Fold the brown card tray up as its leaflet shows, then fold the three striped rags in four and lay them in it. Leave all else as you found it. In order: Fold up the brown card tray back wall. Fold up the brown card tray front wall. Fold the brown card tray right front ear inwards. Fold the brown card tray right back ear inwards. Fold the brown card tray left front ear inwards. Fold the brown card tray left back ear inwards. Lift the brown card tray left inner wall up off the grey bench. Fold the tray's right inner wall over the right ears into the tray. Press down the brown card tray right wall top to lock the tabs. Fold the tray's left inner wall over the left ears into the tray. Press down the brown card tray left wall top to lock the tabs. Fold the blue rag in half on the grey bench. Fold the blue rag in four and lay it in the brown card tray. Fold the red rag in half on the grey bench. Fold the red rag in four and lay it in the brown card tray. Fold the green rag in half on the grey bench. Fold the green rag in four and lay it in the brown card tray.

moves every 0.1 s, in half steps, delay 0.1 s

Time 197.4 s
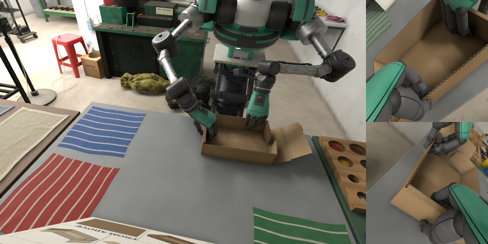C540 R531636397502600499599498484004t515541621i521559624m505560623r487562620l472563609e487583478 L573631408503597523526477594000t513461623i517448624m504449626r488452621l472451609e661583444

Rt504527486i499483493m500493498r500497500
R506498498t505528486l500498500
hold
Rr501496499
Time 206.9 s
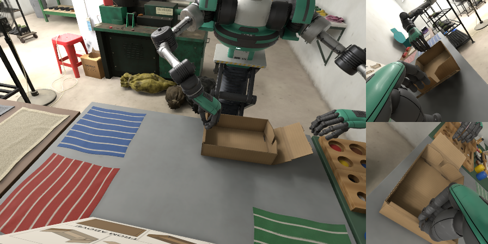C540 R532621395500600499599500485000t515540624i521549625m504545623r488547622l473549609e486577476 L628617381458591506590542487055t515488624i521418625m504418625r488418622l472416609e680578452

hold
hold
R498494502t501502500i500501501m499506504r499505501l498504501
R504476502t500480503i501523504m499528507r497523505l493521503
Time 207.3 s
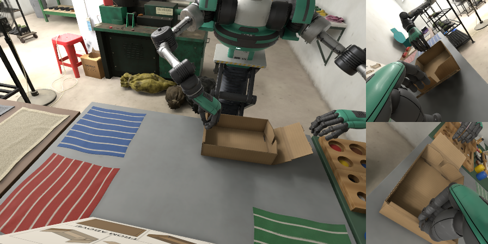C540 R532621395500600499599500485000t515540624i521550625m504546623r488547622l473549609e486576476 L628617381458591506590542487055t515488624i521418625m504418625r488418622l472416609e680578452

R522470497t500456501i503547501m499551504r497545504l497546497
R542474495t500452499i500549498m501548500r500551499l500545494
R554484496t500465496i499534495l504532491
R555488494i498516496m501516496r503517496
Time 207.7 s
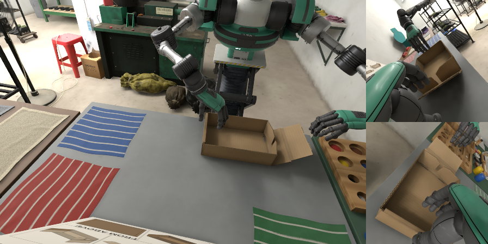C540 R537616395500600500599500485083t515498626i522596627m504596628r486595626l469595607e488575473 L628617381458591507590542487055t515488624i521418625m504418625r488418622l472416609e680578452

R545496493r501507497l502506496
R536502494
R532508496t500499500r500502499
R532508496
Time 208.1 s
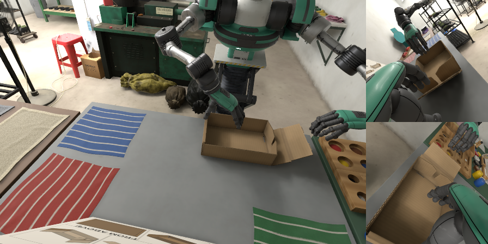C540 R546616394500600500599500485096t515489623i521606624m504606625r487607622l472601604e492575470 L628617381458591507590542487055t515488624i521418625m504418625r488418622l472416609e680578452

R530508496
R528508496
R518510497
R508512499
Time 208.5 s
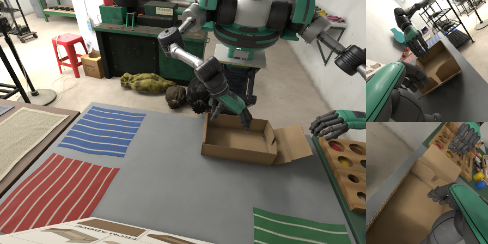C540 R552617393500600500599500485096t515488623i521606624m504606625r487607622l473601604e494575469 L628617381458591507590542487055t515488624i521418625m504418625r488418622l472416609e680578452

R500512500
R500512502
R500512502
R500510500
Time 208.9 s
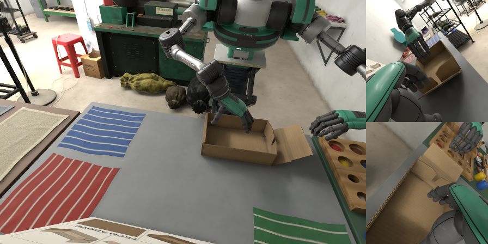C540 R553620393500600500599500485096t515488623i521606624m504606625r487607622l473601604e495577469 L628617381458591507590542487055t515488624i521418625m504418625r488418622l472416609e680578452

R498506500
hold
hold
hold
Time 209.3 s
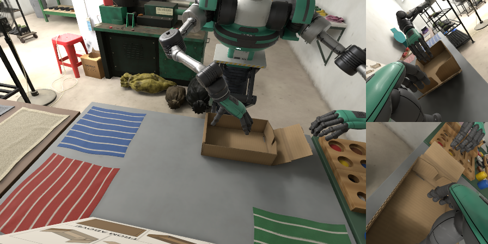C540 R553621393500600500599500485096t515488623i521606624m504606625r487607622l473601604e495577469 L628617381458591507590542487055t515488624i521418625m504418625r488418622l472416609e680578452

R500516500
R500532500
R500544502
R500542500
R500540500
